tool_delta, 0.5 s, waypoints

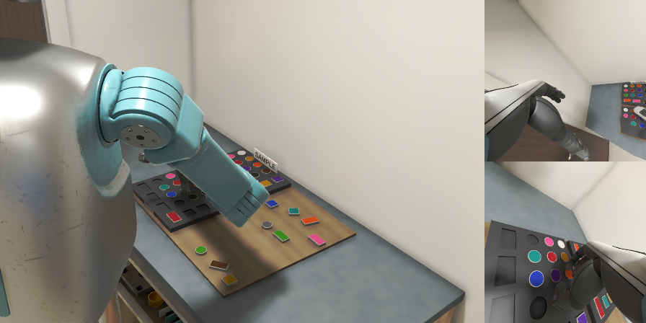R -117 794 1201, 6 100 0, 18 -1 98, 17, tips 17 24 107, 17 69 108, 6 43 70. L -315 231 1178, 0 100 0, -10 0 -99, 96, tips 15 12 123, 21 -106 124, 4 -106 125. Base. Camera 830, 1 51 86, 100 -3 0

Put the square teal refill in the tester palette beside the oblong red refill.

R316488494500504488501t500500499i500500499m500500504 L500500500 B500500500
